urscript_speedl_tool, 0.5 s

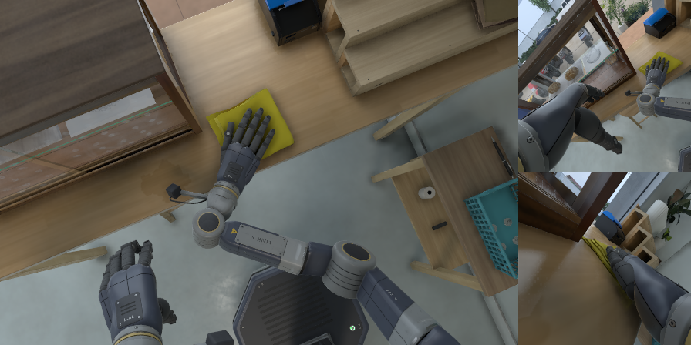R -36 1020 168, 19 88 43, 34 -47 81, 28, tips 51 105 74, 26 143 97, 3 153 102, -18 145 97, -40 125 83. L -154 681 -97, 0 100 0, 39 0 -92, 96, tips 15 12 123, 21 -106 124, 4 -106 125, -13 -107 122, -28 -104 102. Camera 1969, 0 99 11, 100 0 0

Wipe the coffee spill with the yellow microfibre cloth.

speedl(in_tool([0.006, 0.027, -0.073, -0.02, -0.04, 0.08]), a=5) # right
rq_move(181) # right
set_thumb([0.003, 0.000, -0.001]) # right
set_index([0.000, 0.000, 0.000]) # right
set_middle([0.002, 0.002, -0.001]) # right
set_ring([0.002, -0.001, 0.001]) # right
set_little([0.000, 0.000, 0.000]) # right
speedl(in_tool([-0.001, -0.001, 0.000, 0.00, 0.00, 0.00]), a=5) # left
rq_move(0) # left
set_thumb([0.000, 0.000, 0.000]) # left
set_index([0.000, 0.000, 0.000]) # left
set_middle([0.000, 0.000, 0.000]) # left
set_ring([0.000, 0.000, 0.000]) # left
set_little([0.000, 0.000, 0.000]) # left
